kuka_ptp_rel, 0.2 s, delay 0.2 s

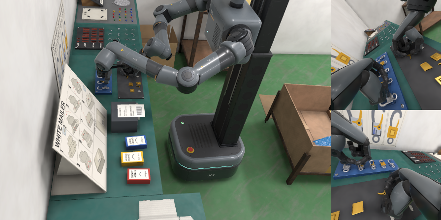R joints 53 31 -74 110 20 -95 134, 546 28 4, 20 32 -93, 75 -66 -7, 5, tips 17 31 107, 25 62 109, 6 44 75, -13 40 67. L joints 59 38 -45 73 92 -74 -50, 655 98 36, 0 2 -100, -10 99 2, 0, tips 17 -40 108, 24 -51 109, 6 -44 69, -13 -41 62. Torso joints 547. Camera 687 1324 1040, -20 -69 -69, -98 17 11

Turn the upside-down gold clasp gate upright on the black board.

R: GRIP(0.0)
R: SET_thumb({thumb_x 0.1, thumb_y 4.4, thumb_z 0.0})
R: SET_index({index_x 0.4, index_y -5.4, index_z 0.0})
L: SET_thumb({thumb_x -0.9, thumb_y 4.9, thumb_z -0.3})
L: SET_index({index_x 0.1, index_y -5.5, index_z -0.1})
L: SET_middle({middle_x 0.0, middle_y 0.0, middle_z 3.1})
L: SET_ring({ring_x -0.1, ring_y -0.3, ring_z 1.8})
